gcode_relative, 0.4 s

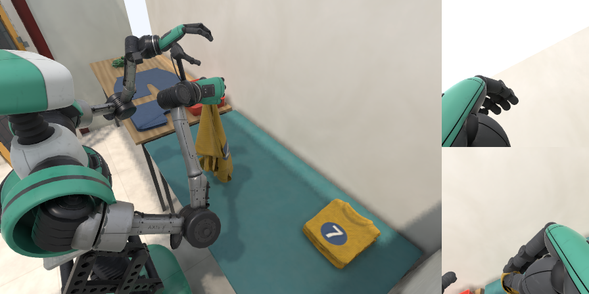R 492 -1 1373, 39 84 -38, 90 -43 -1, 0, tips 14 40 125, 21 50 125, 5 50 126, -12 47 122, -28 49 109. L 512 69 1453, 75 -41 -51, -47 21 -86, 70, tips 15 -4 125, 21 -89 125, 4 -89 126, -12 -90 122, -27 -91 109. Base. Camera 146 -614 1717, 40 64 -66, 84 -54 -2

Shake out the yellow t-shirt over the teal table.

T1 G91 G1 X2.1 Y-10.4 Z7.8 A-2.1 B0.7 C1.2 S0.0
T2 G91 G1 X-24.8 Y43.1 Z-3.2 A-5.6 B8.4 C-3.8 S70.4
